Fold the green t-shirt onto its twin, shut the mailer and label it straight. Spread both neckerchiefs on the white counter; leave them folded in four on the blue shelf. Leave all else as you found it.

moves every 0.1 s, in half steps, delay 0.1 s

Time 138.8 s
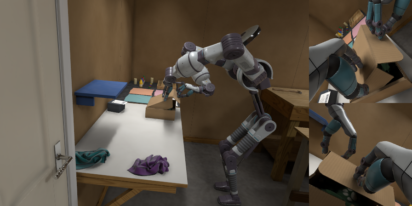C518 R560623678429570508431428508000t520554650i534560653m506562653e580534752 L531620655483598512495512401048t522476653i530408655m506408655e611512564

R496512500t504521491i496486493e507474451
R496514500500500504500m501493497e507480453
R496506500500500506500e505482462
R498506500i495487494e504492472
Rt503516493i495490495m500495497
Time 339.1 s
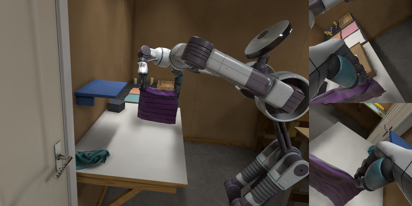C518 R487594628500600500491500400000t521546655i531563655m505558653e588559688 L549594623501600500493500400000t521453654i530436655m506441654e548518486

R504486526500498500500 L504484526
R502486522500498500500 L502486522
R501490518 L501492520
R501492514 L499492514
R501494508 L501496508
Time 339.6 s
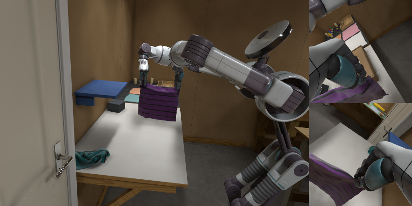C518 R487590634500600500492500400000t521546655i531563655m505558653e589558689 L549591629501600500493500400000t521453654i530436655m506441654e548516492

hold
hold
hold
hold
hold
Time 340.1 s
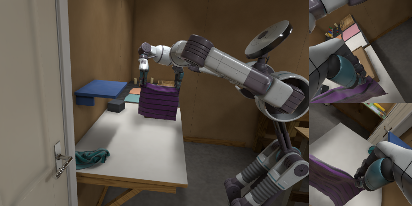C518 R487589635500600500492500400000t521546655i531563655m505558653e589558689 L549590630501600501493501400000t521453654i530436655m506441654e548516493

hold
hold
hold
hold
hold
